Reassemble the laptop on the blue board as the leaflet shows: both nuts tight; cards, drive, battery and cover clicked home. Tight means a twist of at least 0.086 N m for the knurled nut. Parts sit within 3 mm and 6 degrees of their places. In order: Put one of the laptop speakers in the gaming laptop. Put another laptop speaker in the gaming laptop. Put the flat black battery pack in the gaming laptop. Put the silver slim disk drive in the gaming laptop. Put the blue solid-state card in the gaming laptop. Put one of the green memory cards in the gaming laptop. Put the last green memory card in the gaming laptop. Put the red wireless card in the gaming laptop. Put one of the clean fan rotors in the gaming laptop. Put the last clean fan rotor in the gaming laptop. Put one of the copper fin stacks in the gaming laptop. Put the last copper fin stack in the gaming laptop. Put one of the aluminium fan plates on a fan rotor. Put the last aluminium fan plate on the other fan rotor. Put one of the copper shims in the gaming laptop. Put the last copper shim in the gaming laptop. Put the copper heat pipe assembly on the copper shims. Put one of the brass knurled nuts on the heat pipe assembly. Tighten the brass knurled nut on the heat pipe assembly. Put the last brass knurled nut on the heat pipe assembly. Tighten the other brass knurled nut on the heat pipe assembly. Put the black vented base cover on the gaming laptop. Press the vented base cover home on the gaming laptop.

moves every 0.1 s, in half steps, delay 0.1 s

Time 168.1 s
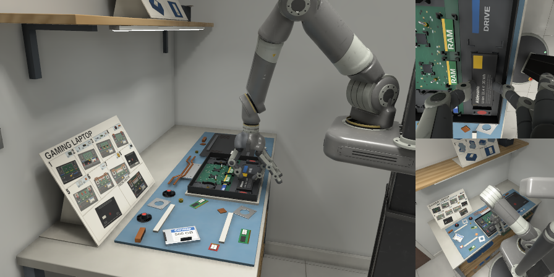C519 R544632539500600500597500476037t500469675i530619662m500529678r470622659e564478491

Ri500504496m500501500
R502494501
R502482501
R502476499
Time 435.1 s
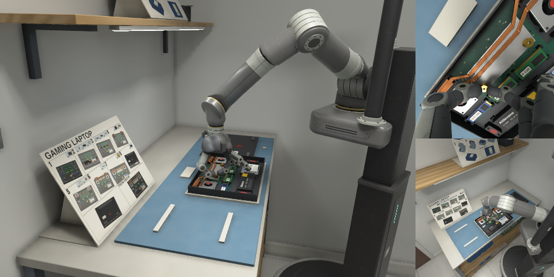C519 R515636546505600501597495522007t500483658i530618663m500513661r470626655e578503510

R502504499500612500500
R502504499500610500500
R502504499500596500500
R502502499499576498500
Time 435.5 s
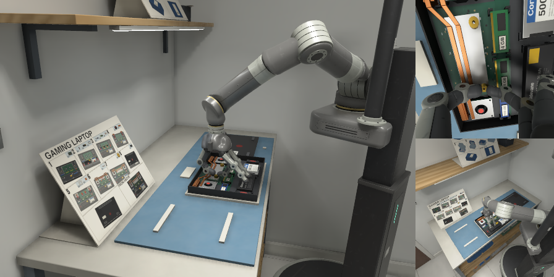C519 R515636546503600497583496444007t500483658i530618663m500513661r470626655e580510503

R502502499499542498500
R500502500500514500500
hold
hold
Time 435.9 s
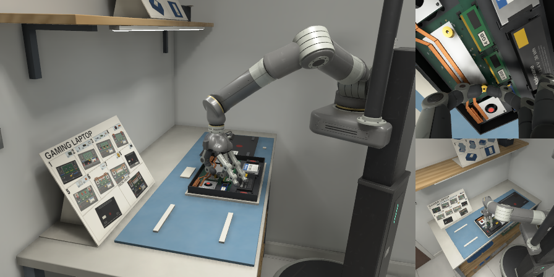C519 R515636546503600496570495429007t500483658i530618663m500513661r470626655e581512502

R500502500499496498500t500506497i500503498m500491495r500499501
Rt500501500i500501500m500499500r500500501
R502504499500494500500t500499500m500501500r500500499
R502504499500488500500t500497500i500499501m500503500e501504496
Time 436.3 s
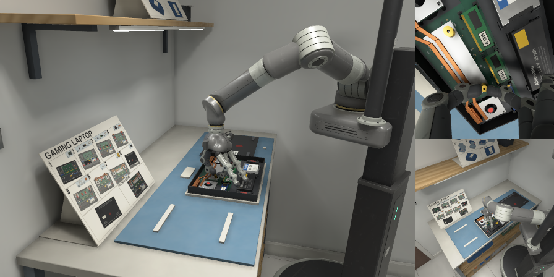C519 R515636546504600496572495431008t500483658i530619662m500513660r470627655e580512502

R500502500500466500500t500495500m500504500r500502498
R500502500500438500500t500495500m500505500r500503497
R501500502499414498500t500496500r500503496
R501500502499398498500t500499500i500503497m500503500r500503497
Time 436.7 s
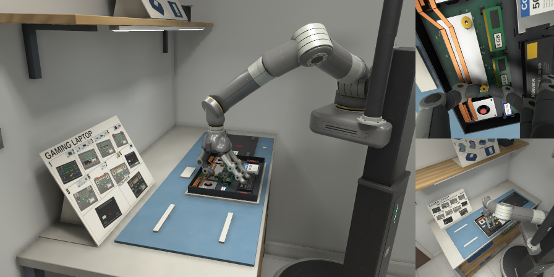C519 R515636546505600498595494468017t500478658i530618663m500518660r470625656e579509505

R501500502499392498500i500505496r500503497
R500500500500392500500t500501500i500505495r500503497
R498498501500392500500i500505496r500501499
R500498500502392499500i500505496
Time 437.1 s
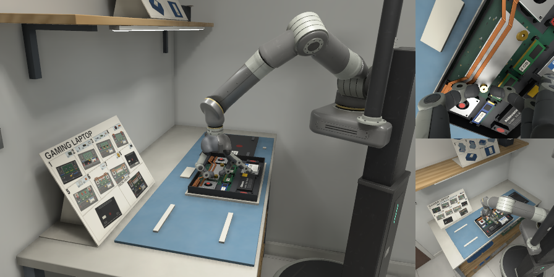C519 R515636546506600503587494549018t500478658i530620662m500519661r470625657e577501512

R500500500502392499500
R501500502499392498500i500504496r500501499
R498498501499392498500
R498498501500392500500
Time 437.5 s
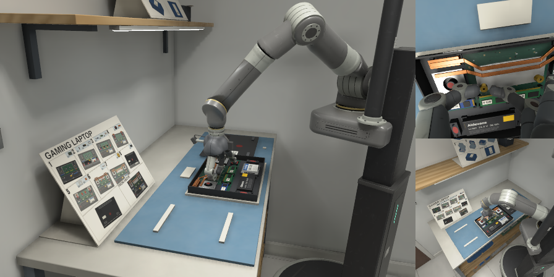C519 R514636546502600507521493597018t500478658i530624658m500520661r470624658e576494521

R502500499500392500500
R502500499500392500500
R500500500500392500500
R498500501499392498500
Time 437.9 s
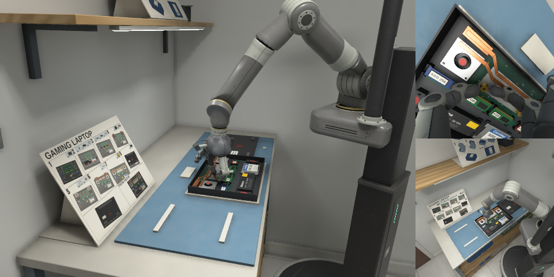C519 R514636546496600506441493580018t500478658i530625657m500520661r470624658e575487533

R499500498499394498500
R500500500500394500500
R502498499498392501500
R500498500498392499500
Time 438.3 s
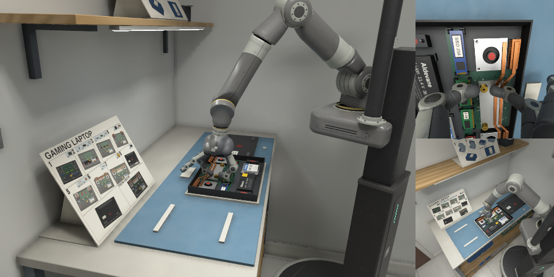C519 R514636545493600501400493499018t500478658i530625657m500520661r470624658e572484547

R500500500499392498500
R502500499499392498500e490502559
R502500499499394498500
R502500499499392498500
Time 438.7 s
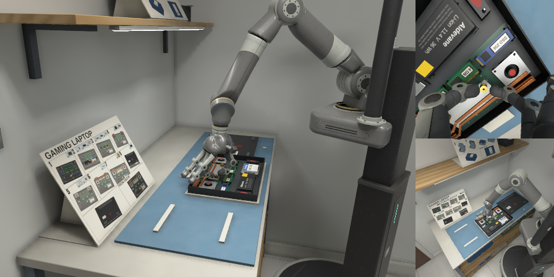C519 R514636545495600496426494433018t500478658i530625657m500520661r470624658e570484561

R501500502498392499500
R502500501498392499500
R502500499500392500500
R502500499500392500500
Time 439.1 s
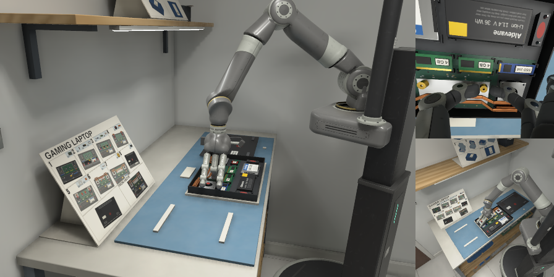C519 R515636545500600494501494400018t500478658i530625657m500520661r470624658e568487574

R501502502499392498500
R501502502499392498500
R501500502498392501500
R502500499498392501500
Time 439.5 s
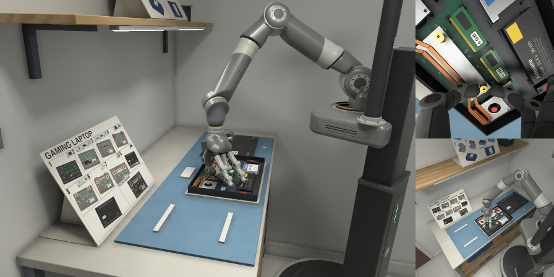C519 R515636545506600496582493443018t500478658i530625657m500520661r470624658e566492583

R501500502499392498500e493516512
R501500502501396498500
R500500500500412500500
R500500500500432500500
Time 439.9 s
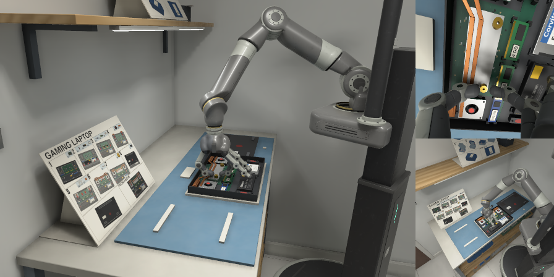C519 R515636546507600501600493506018t500478658i530625657m500520661r470624658e565495586

R501500502500462500500
hold
hold
R502498499t500504500m500495500r500501499
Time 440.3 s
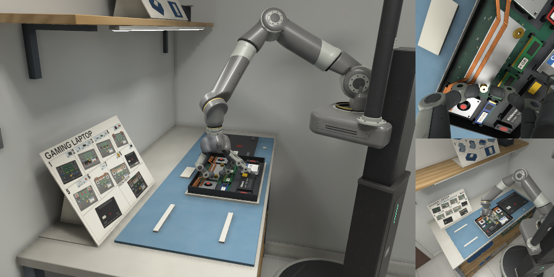C519 R515636546507600502597493523018t500478658i530625657m500520661r470624658e564496586

R502496501t500505500m500494500
R501496502499500502500
Rt500499500m500494500
R502500499m500494499
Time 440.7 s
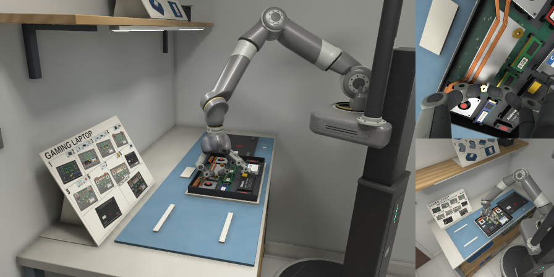C519 R515636546506600501597494523009t500481659i530625657m500514661r470623659e565495587

Rm500494499
Rt500504498i500499501m500495497r500501499
Ri500497503m500496497r500500499
Rt500506498i500496504m500496497r500499500
Rt500505498i500495504m500495497
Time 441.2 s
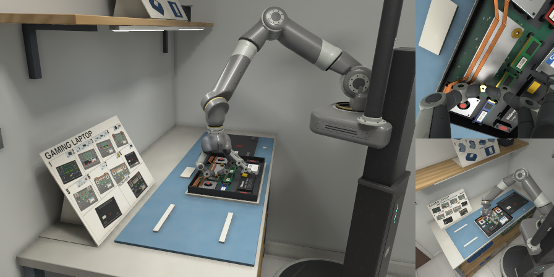C519 R515636546506600501597494523009t500480658i530623658m500512660r470621661e565495586

Ri500497503r500502498
Ri500499501
Ri500507494r500509492
hold
hold
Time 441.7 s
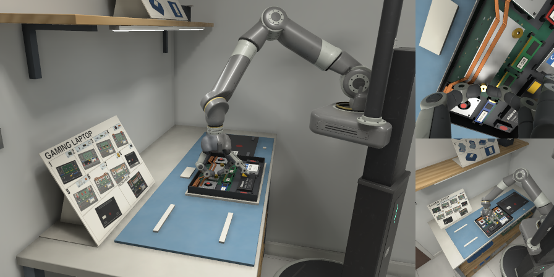C519 R515636546506600501597494523008t500481658i530623659m500512660r470619662e565495586

hold
hold
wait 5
R502500499500532500500
R502500499500564500500
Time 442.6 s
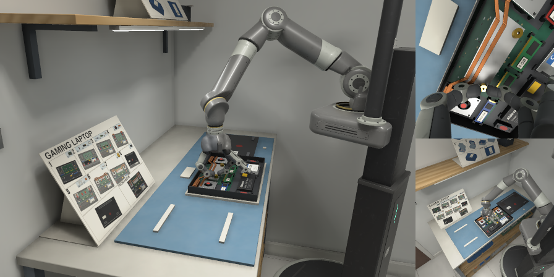C519 R515636546506600501598494519008t500481658i530626656m500512660r470623659e565495586

R500500500500588500500
R500500500500602500500
R500500500500608500500
R499500498500610500500
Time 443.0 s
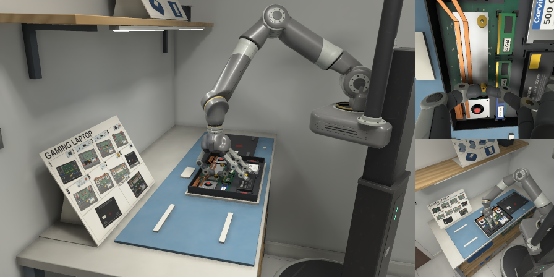C519 R515636545505600497587494451008t500481658i530626656m500512660r470623659e566492583

R499500498500610500500
R499500498500608500500
R500500500500608500500
R500500500500608500500
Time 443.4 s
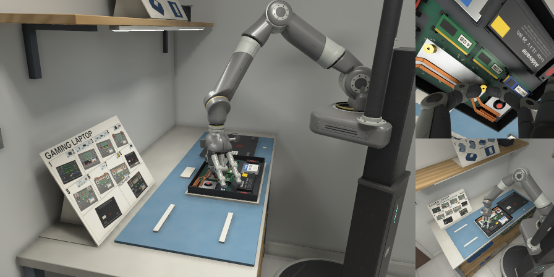C519 R515636545501600494521494402008t500481658i530626655m500512660r470623659e568488575

R500500500500610500500
R500500500500610500500
R500500500500608500500e509486439
R500500500500608500500
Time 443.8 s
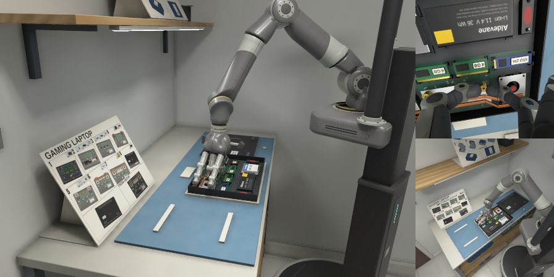C519 R514636545496600495441494420008t500482658i530626655m500512660r470623659e570484564

R500500500500608500500
R501500502500608500500
R501500502500608500500
R501500502502610499500
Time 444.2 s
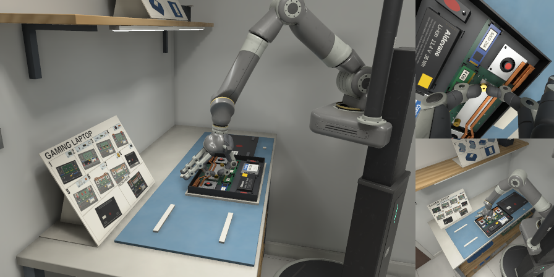C519 R514636545494600499401494491008t500482658i530626655m500512660r470623659e572484550

R501500502502608499500
R501500502502608501500
R501500502501608502500
R502500501500608500500
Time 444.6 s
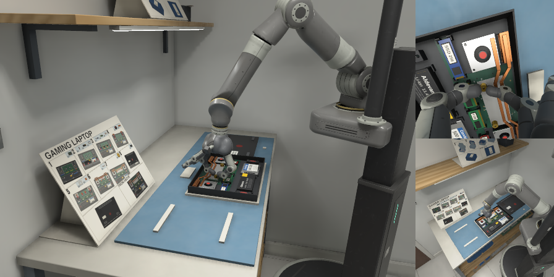C519 R514636546496600505428494569008t500482658i530626655m500512660r470623659e574486536

R502500501500608500500e512526434
R502500501502608499500
R502500501502608499500
R502500501500608500500
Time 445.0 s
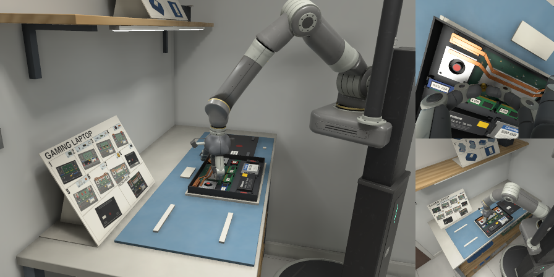C519 R514636546501600506503494600008t500482658i530626655m500512660r470623659e576493522

R502500501501608502500
R502500501502608499500
R502500499502608499500
R502500499500610500500
